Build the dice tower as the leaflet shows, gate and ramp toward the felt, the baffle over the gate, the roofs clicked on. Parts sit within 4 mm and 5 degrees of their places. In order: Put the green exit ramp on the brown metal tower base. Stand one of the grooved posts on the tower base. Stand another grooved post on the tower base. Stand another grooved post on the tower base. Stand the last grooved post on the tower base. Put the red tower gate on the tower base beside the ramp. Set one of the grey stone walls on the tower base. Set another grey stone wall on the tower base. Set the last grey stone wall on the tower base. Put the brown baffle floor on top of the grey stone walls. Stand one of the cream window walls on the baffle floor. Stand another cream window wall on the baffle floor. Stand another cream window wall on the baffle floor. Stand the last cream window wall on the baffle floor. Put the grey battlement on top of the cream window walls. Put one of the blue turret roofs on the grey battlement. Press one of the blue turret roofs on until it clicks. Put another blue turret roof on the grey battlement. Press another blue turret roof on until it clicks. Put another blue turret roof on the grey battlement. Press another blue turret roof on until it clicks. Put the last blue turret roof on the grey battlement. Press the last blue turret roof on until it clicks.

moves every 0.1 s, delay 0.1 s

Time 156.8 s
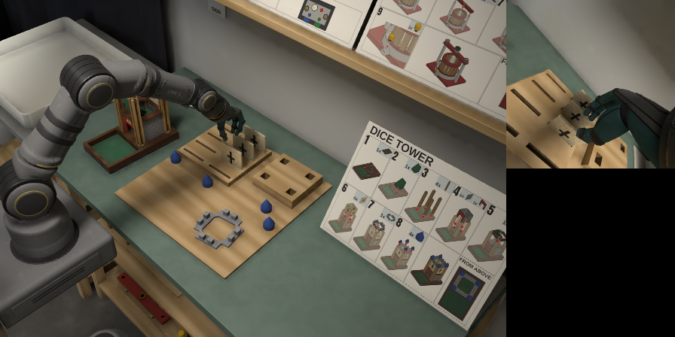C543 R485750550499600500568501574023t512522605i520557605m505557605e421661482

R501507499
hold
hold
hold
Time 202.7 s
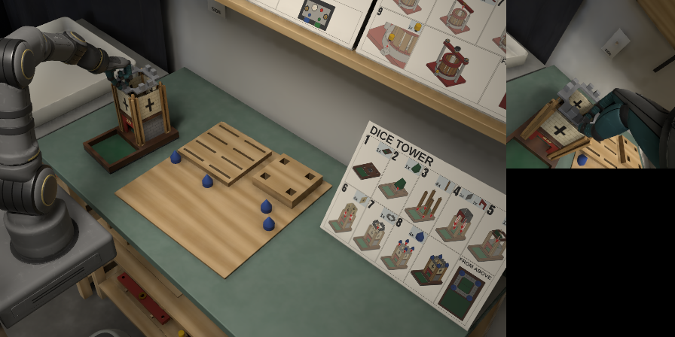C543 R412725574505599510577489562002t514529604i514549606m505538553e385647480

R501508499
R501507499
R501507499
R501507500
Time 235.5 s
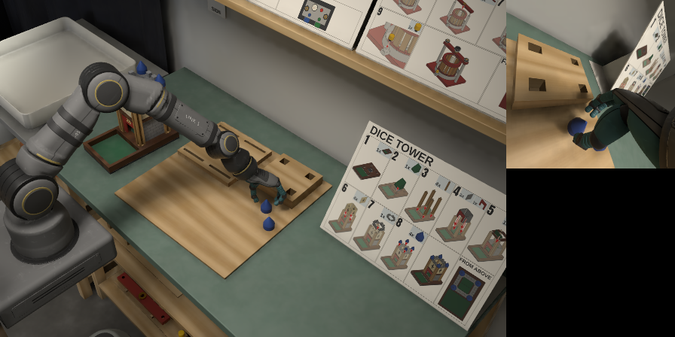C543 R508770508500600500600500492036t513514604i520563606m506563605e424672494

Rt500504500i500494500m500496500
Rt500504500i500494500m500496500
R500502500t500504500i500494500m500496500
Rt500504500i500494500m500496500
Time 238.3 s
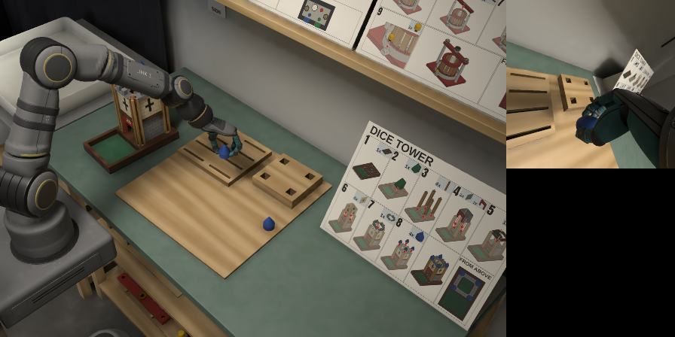C543 R475739533501600500600499492020t513521604i520553606m505555605e397653490

R440464545499499501500
R438468546
R438470547
R437474547
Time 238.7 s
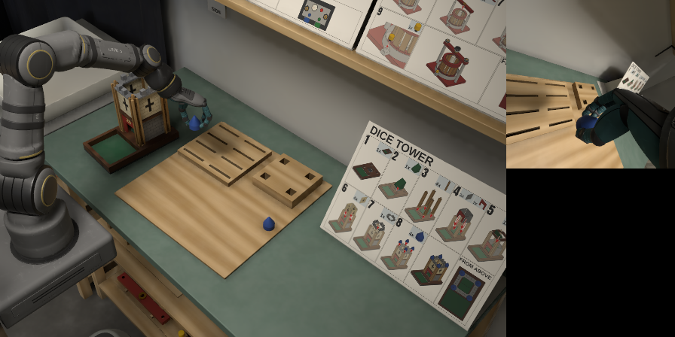C543 R457729546500600500600500492020t513521604i520553606m505555605e390650487

R437476548
R436480548
R435483548t501516496i498491497
R435487548
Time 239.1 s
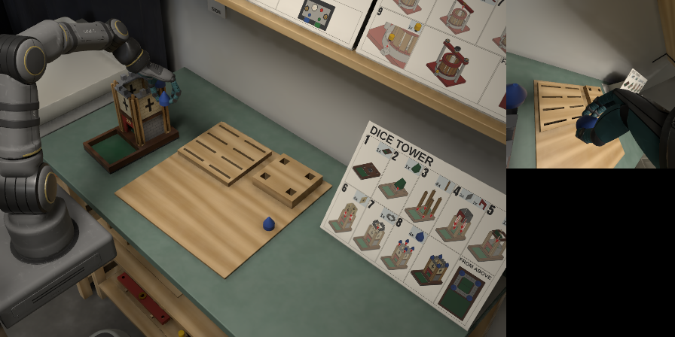C543 R437722562500600500600500492020t513521605i520553606m505555605e385651491

R435491549500499500500
R436496548
R439500545
R448504538
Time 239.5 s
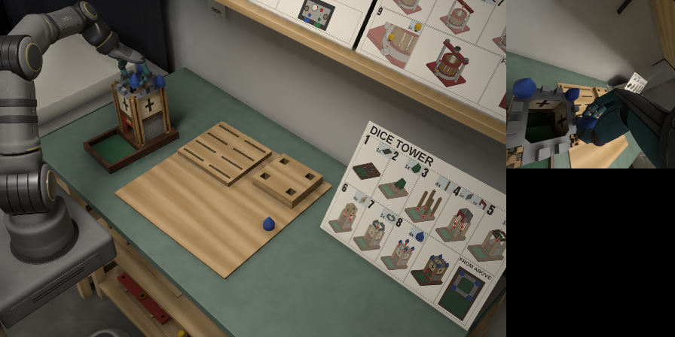C543 R416720578501600499600499493020t513521605i520552605m505555605e380657500

R457506531
R471509522
R483510513
R492509506
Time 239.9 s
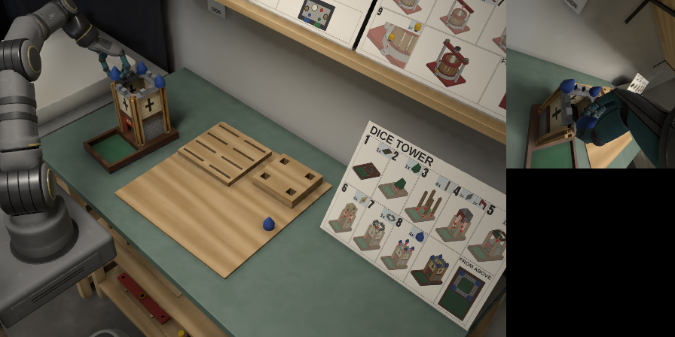C543 R404723586501600499600499493020t513521605i520552605m505555605e376664508

hold
hold
hold
hold
hold
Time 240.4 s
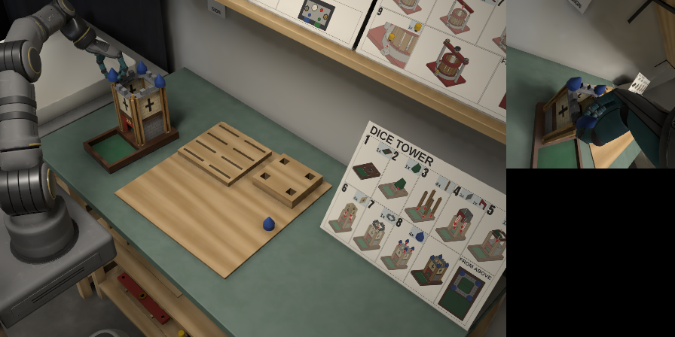C543 R403724587500600500600500493020t513521605i520552605m505555605e376665508

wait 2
R501500500501499498500
R501501500
R501504500
R501506500
R501507500m500494498
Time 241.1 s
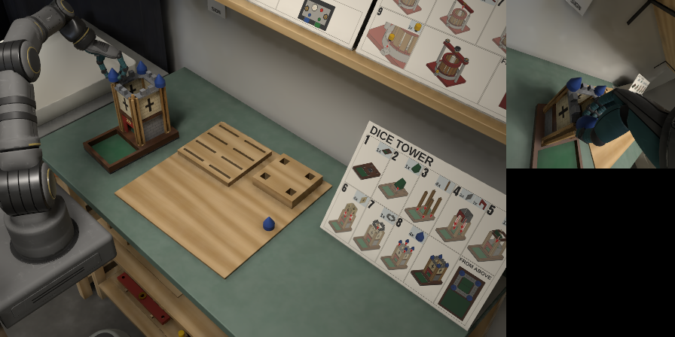C543 R403725587502600500600498494020t513521605i520552605m505555605e375665508

R501507500
R501507499
R501505499
R501503499
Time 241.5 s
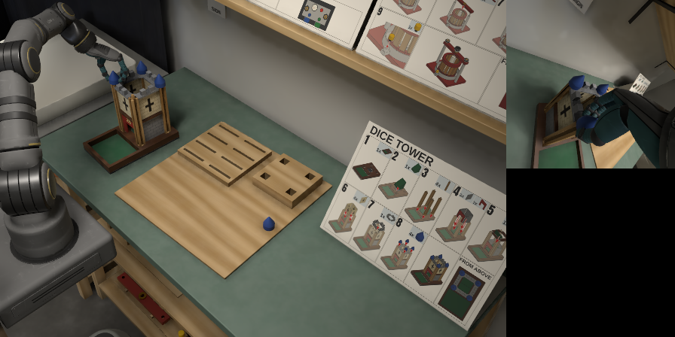C543 R403727587502600500600498494020t513521605i520552605m505555605e375665509

hold
hold
hold
R501501499t500512497i499493498m500495498
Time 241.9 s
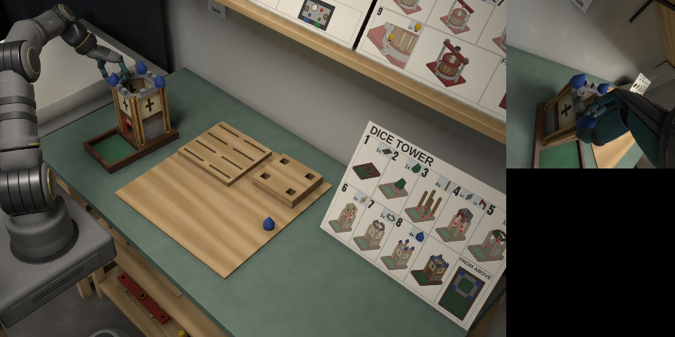C543 R403728587502600500600498494020t513521605i520552605m505555605e375665509

Rt500504499i500498499m500498499
Rt500499500i500501500m500501500
R501499500t500499500m500501500
R501494499t500499500i500502500m500502500
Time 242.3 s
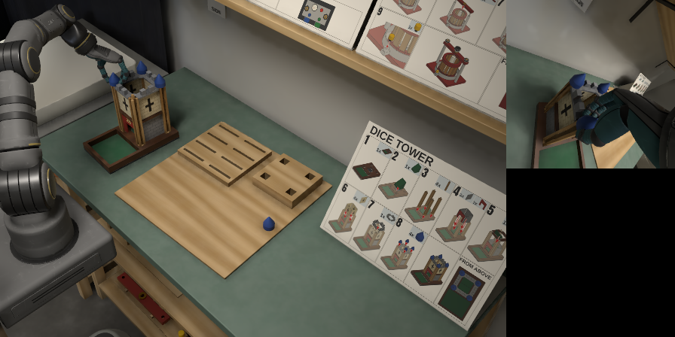C543 R403728587502600500600498494024t513519605i520554606m505557605e375665509

R500489498499500501500t500498500i500503500m500503500
R500485497t500496500i500507500m500505500
R500485497499500502500i500507500
R501488498t500499500m500502500
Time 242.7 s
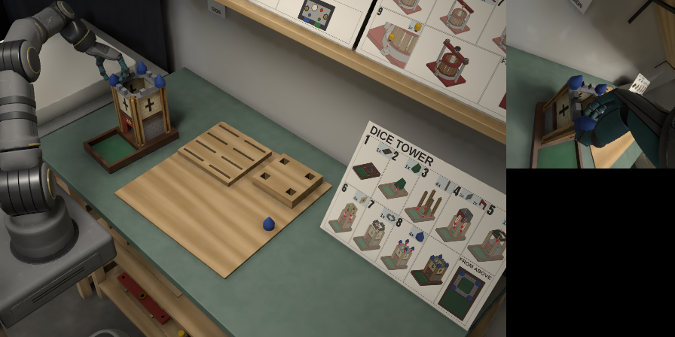C543 R403725586501600500600499494032t512516605i520560606m505561605e375664508

R501493499t500501500i500502500
hold
hold
hold
R501499499t500506500i500494500m501495500
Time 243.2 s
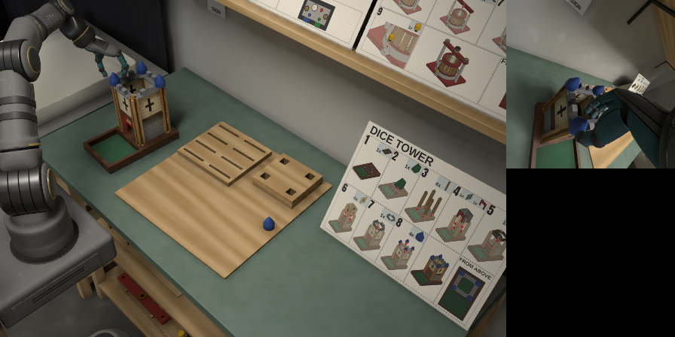C543 R403723586500600499600500494032t513517605i520562605m505562605e376664508

R501498499t500511500i500489500m501489500
Rt500505499i499497499m500498499
R501500500t500501500i500498500m500499500
R501503500t500503500i500497500m500496500
